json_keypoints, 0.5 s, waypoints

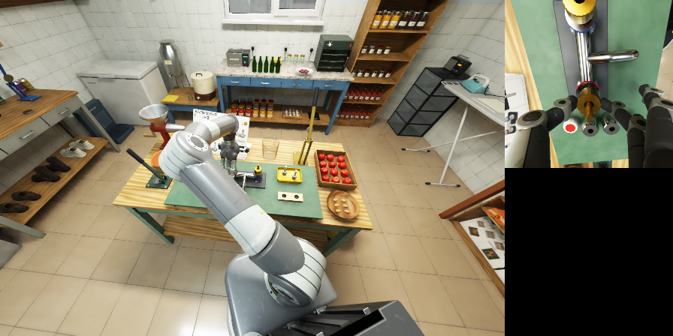R 663 29 168, -3 2 -100, -85 53 4, 36, tips 0 -31 176, 30 96 176, 0 28 178, -30 95 176. Base. Head -19 49. Camera 14 131 897, 62 -21 -76, -33 -94 0
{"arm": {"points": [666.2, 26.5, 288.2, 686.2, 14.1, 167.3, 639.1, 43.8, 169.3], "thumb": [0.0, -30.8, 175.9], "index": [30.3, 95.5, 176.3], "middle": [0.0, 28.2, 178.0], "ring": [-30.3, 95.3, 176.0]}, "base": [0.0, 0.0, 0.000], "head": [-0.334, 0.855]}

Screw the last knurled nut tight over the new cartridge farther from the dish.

{"arm": {"points": [666.0, 27.8, 288.9, 692.5, 19.4, 167.9, 631.6, 39.3, 170.2], "thumb": [0.0, -36.2, 176.3], "index": [30.3, 95.1, 176.4], "middle": [0.0, 32.9, 178.7]}, "base": [0.1, 0.0, 0.000], "head": [-0.332, 0.857]}
